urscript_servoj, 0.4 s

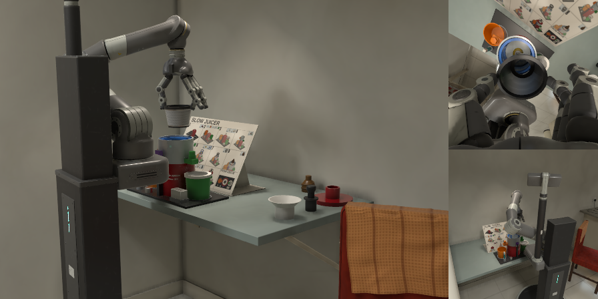R joints -104 66 -126 118 0 134 -25, 352 190 1098, 1 -1 -100, 60 -80 1, 97, tips 0 -64 176, 30 95 177, 0 56 178, -30 103 173. Torso joints 674. Base. Camera -757 -1759 1317, 55 82 -17, 83 -56 -1
servoj([-1.8089, 1.1483, -2.1991, 2.0592, 0.0013, 2.3424, -0.4428])
rq_move(93)
set_thumb([0.000, -0.064, 0.176])
set_index([0.030, 0.095, 0.177])
set_middle([0.000, 0.056, 0.178])
set_ring([-0.030, 0.103, 0.173])
set_torso([0.674])
set_base([0.000, 0.000, 0.0000])

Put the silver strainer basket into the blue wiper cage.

servoj([-1.8045, 1.2412, -2.1534, 2.1001, 0.0856, 2.3615, -0.4477])
rq_move(118)
set_thumb([0.000, -0.054, 0.176])
set_middle([0.000, 0.042, 0.177])
set_ring([-0.030, 0.107, 0.170])
set_base([0.000, 0.000, 0.0005])
